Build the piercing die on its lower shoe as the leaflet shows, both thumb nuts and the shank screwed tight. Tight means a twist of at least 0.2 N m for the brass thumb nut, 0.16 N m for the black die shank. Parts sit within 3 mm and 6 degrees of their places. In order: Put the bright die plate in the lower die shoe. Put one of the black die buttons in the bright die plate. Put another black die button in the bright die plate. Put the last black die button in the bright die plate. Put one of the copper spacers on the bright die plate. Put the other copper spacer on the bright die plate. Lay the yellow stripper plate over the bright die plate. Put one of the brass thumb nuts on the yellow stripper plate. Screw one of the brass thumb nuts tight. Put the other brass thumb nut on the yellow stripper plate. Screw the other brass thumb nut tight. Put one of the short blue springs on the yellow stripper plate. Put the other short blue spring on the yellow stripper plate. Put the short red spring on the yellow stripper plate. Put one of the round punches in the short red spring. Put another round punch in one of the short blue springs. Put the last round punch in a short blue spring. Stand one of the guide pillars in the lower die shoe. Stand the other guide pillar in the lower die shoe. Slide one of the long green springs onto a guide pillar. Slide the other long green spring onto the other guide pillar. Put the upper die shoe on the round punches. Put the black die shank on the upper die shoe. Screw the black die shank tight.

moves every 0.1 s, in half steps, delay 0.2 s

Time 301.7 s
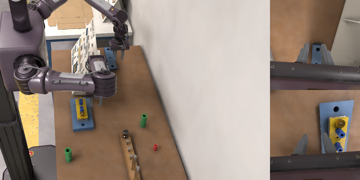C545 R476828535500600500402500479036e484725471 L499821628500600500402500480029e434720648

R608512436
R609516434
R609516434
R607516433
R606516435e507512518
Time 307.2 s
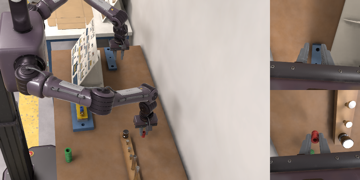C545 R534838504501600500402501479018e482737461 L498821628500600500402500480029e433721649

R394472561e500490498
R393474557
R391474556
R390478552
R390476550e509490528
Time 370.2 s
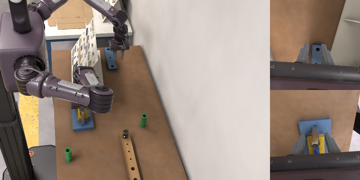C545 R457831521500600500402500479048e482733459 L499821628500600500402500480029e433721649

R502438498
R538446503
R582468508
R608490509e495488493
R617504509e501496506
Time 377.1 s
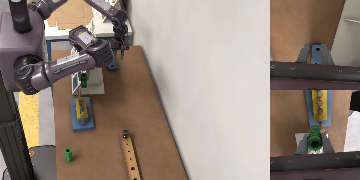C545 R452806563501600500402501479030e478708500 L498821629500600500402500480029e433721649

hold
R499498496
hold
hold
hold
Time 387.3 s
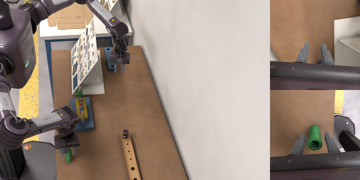C545 R445844469499600500402500479047e410735416 L500821600500600500400500508029e444721637

hold
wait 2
R498500504
hold
hold
R500498500
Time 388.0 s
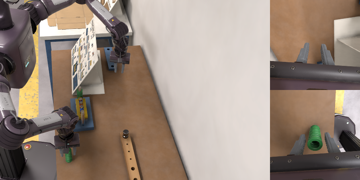C545 R445844469500600500402500479047e410735417 L500821600500600500400500508029e444721637

hold
R498498500500500498460
R498498500500500498460
R496498500500500500460
hold
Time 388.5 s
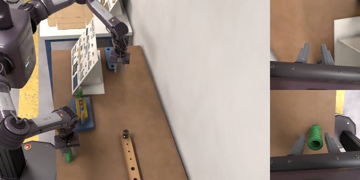C545 R445844469500600500402500479047e410735417 L500821600500600500400500508029e444721637

R498500500500500500464
hold
R498498500
R498488500
R500472502
R504446518
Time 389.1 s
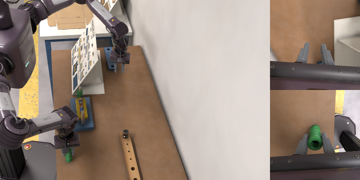C545 R445844469500600500402500479032e410735417 L500821600500600500400500508029e444721637

R505424538
R512418561
R517422579e562466541
R520426589e573458558
R521432595e575442572
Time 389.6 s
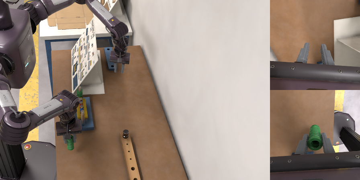C545 R447826479500600500402500479032e413730418 L500821599500600500400500508029e444721637

R521438599e570430582
R521442599e560438587
R521450599e550448590
R520462593e542456589
R517482575e533478571
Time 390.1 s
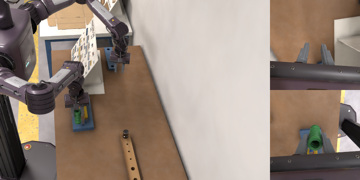C545 R454808509500600500402500479032e434711443 L500821600500600500400500508029e444721637

R510500549e524502548
R502504522e512506523
hold
L496496496
hold
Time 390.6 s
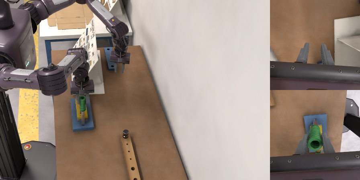C545 R457807521500600500402500479032e439709455 L501822600500600500400500508029e444721637

hold
hold
hold
R498500498
R498500496
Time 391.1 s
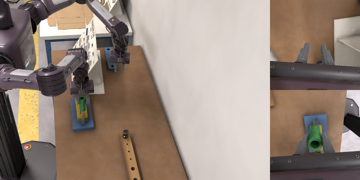C545 R457807521500600500402500479032e439709455 L500821600500600500400500508029e443721637

R497500494
hold
hold
hold
R496500500
R496504500
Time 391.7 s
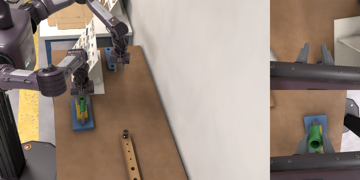C545 R457807521500600500402500479032e439709454 L500821600500600500400500508029e443721637

R496508500
R496508500
R496508500
R496510498
R498510498
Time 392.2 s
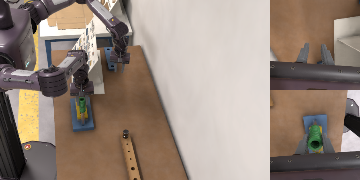C545 R457809521500600500402500479032e440710455 L500821600500600500400500508029e443721637

R498506498
hold
hold
hold
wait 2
R498496498
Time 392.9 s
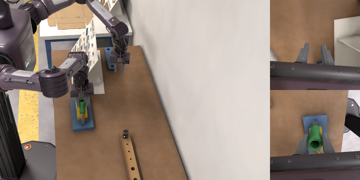C545 R457811521500600500402500479032e441712455 L500821600500600500400500508029e443721637

hold
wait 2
R496510498
R496524498
R498542498
R498556498
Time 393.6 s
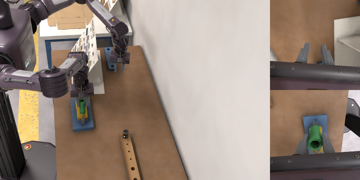C545 R457812521500600500402500479032e441712456 L500821600500600500400500508029e443721637

R498562498e513534515
R498564498e514536517
R496560498e511536513
R496554498e509534511
R498538498
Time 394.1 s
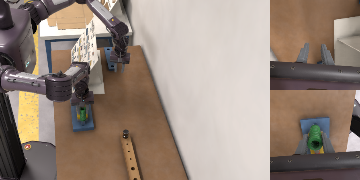C545 R457830521500600500402500479032e445723459 L501821600500600500400500508029e443721637

R498522498
R498508498
hold
hold
R496500498500500500510 L498498498500500500540
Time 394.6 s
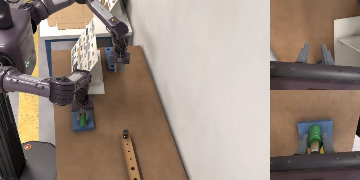C545 R457838521500600500402500479032e446727461 L500821600500600500400500508029e443721637

R498500498500500500509 L498498498500500500540
L498498498500500500540
L498498498500500500539
hold
L496498498
R496498498
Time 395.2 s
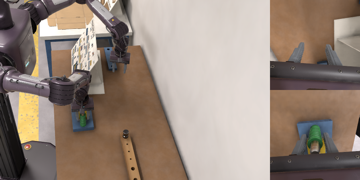C545 R457838521500600500402500479042e446727461 L501821600500600500400500508060e444721637

hold
R498494498 L495502509
R498490498 L493508529500496500500
R498476500 L487518555500492500500
R498458500 L483528578500490498500
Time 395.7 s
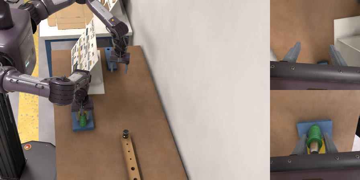C545 R457837521500600500402500479041e445726460 L500822602500600500400500508070e442722639

R498438498 L478534594500490498500e468532543
R496420498 L477536602500488500500
R508422473500506500500 L477538604502486500500
R524446428500514500500e465466441 L479538600502488500500e468532529
R536476392500518500500e455478424 L479536600500488500500
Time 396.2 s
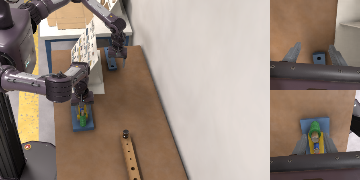C545 R457824521500600500402500479041e443719457 L496830623500600500400500498070e434727649

R541498380500522500500 L479534600500486500500
R541512380500522500500 L479534598502488500500
R538518384500522500500 L479536598502488500500
R533518401500520500500 L484530584500490498500
R525514423498514500500e482506478 L486520562500494498500
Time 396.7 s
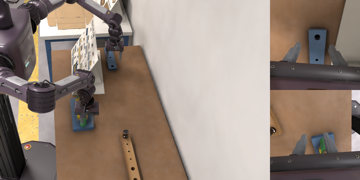C545 R468818491500600500400500499041e429716434 L490842654499600500401499485070e425735657

R514508453498508500500e493500493 L491510535500496500500
R504502480 L497502512
hold
hold
hold
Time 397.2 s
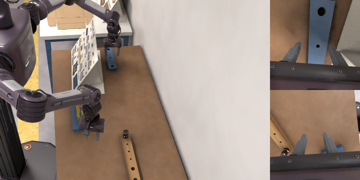C545 R473821477500600500400500508041e426717431 L488846667500600500402500480070e424736657

L496498498
hold
L496496498
L496496496
hold
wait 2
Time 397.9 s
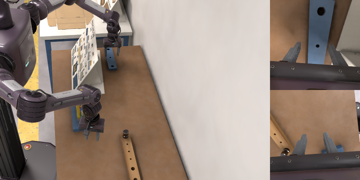C545 R473821477500600500400500508041e426717431 L487846667500600500402500480070e424736658

L496498498500500500492
hold
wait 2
L494502501504500500500
L488508505512498501500
L485520509516498503500
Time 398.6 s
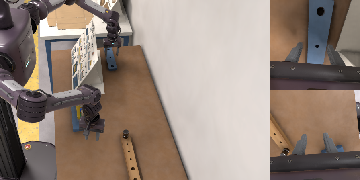C545 R473821477500600500400500508041e426717431 L487846666500600500402500480062e424736658

L487532507516500503500
L492534505512500501500
L496526500
L498514498
hold
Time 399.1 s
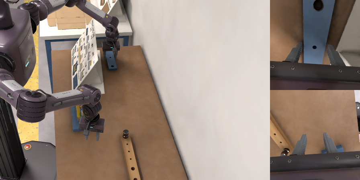C545 R473821477500600500400500508041e426717431 L485854668498599512402500480062e427740656

hold
L496496498
R498500498
L498498498500500500460
L498498498500500500460
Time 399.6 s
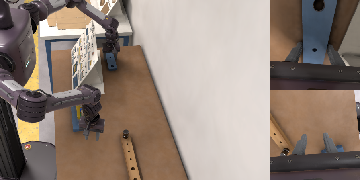C545 R473821477500600500400500508041e426717431 L484855669498599512402500480062e427740656

L498498498500500500460
hold
L496496498500500500490
L496496498500500500490
L496488496496500500490
L497474494490500499500
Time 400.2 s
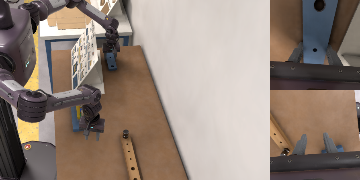C545 R473821477500600500400500508041e426717431 L485856669498599512402500480054e427740655

L499458494486498495500
L501450494486498495500
L497448494490500497500
hold
hold
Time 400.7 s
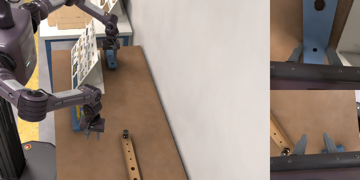C545 R473821478500600499400500508041e426717430 L484850668499600501402499479054e422737659

L500490496
hold
hold
hold
L496484496
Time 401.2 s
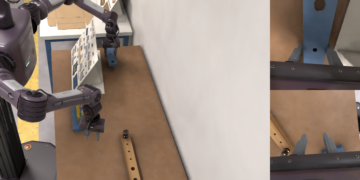C545 R473821477500600499400500508041e426717431 L485848668500600500402500479054e422737659

hold
hold
hold
L498472496
L495456492
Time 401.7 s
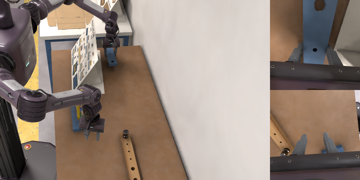C545 R473821477500600500400500508041e426717430 L485848668500600500402500479054e421737659

L495440468
L495434440
L507438417502500500500
L514452406
L525462401
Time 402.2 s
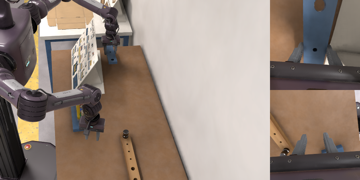C545 R473821478500600499400500508041e426717430 L485837660500600501402500479054e418734661

L532466405502500500500
L538468408
L538470410502502500500
L540470410e563488444
L540470410
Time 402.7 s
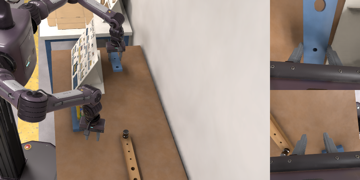C545 R473821477500600500400500508041e426717431 L494830634499600503402500479054e428732655

L542470410502500500500
L542472408
L540474408502502500500
L534474407e552482411
L528472405502500498500e546482407
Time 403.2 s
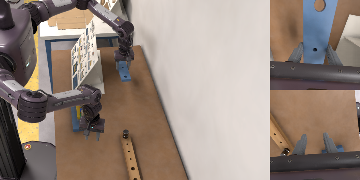C545 R473821477500600500400500508041e426717431 L507826610499600504402500479054e443731639

Re504502504 L523470403504500498500e538496410
L507472403e532498411
L495472402502502500500e524484415
L476476408e516484432
L462474411502500498500e511482443
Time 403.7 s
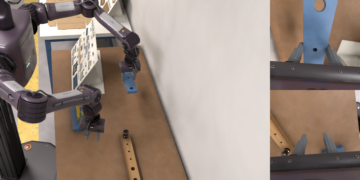C545 R473821477500600500400500508041e426717431 L514822580498600507402500479054e455727614

L441478421502500500500e505478461
L429476430e503480470
L418478441502502500500e500476478
L413480450e498476482
L408482456e499482486
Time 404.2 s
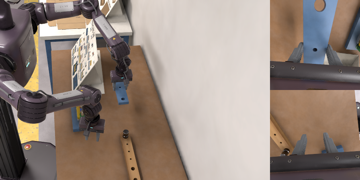C545 R473821477500600500400500508041e426717431 L501819560499600509402500479054e456722607

L406484460500500502500e497476486
L403484467e497476484
L405484472e499490488
L420484479e499494488
L441486487e498492482
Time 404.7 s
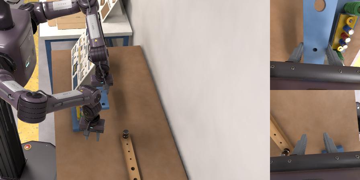C545 R473821477500600500400500508041e426717431 L473817547498599510402500479054e455716605

L469488495502500500500e499490486
Le499494490
L498490502
hold
hold
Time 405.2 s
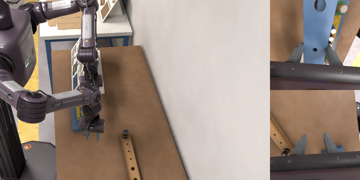C545 R473821477500600500400500508041e426717431 L466816545498599511402501479054e455714603

hold
hold
hold
L498492502
L498492504
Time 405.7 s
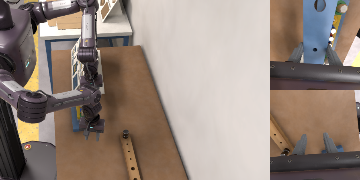C545 R473821477500600500400500508041e426717431 L465816545498599511402500479054e455714603

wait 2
L496490502
hold
L492490501
L480492498
L463496495
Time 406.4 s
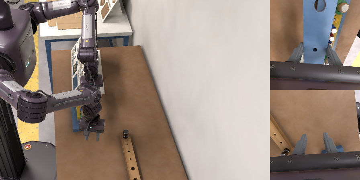C545 R473821477500600500400500508041e426717431 L466817546498599511402500479054e455715603

L451498492e501502492
L447498493e503506490
L455496494e501502490
L468496497e501502494
Le500500496
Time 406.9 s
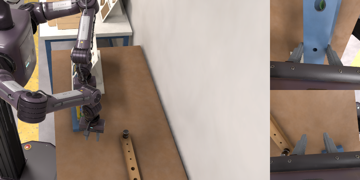C545 R473821477500600500400500508041e426717431 L456819544498599511402501479054e456716602

L496490500
hold
hold
hold
L496492502498500500500
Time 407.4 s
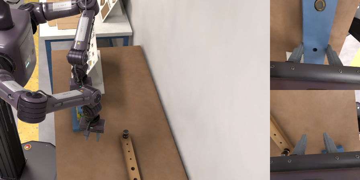C545 R473821477500600500400500508041e426717431 L453820543498599511402500479054e456717601

L496496502
L496500502
L498500502
L498500500
L498500500e499500492
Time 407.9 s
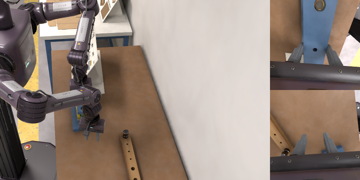C545 R473821477500600500400500508041e426717431 L452821543498599510402500479054e456718602

L496500502e499500492
L496500502e499502494
L496500502e499504494
L498500502e502508498
L498498502e502508498
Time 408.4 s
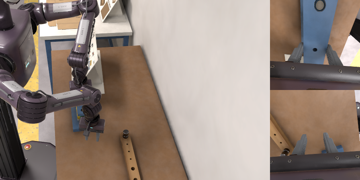C545 R473821477500600500400500508041e426717431 L452824543498599510402500479054e457719600

L498500502e499502494
L496502502e499504494
L496498500e499504494
L498496500e499500494
Le500498496
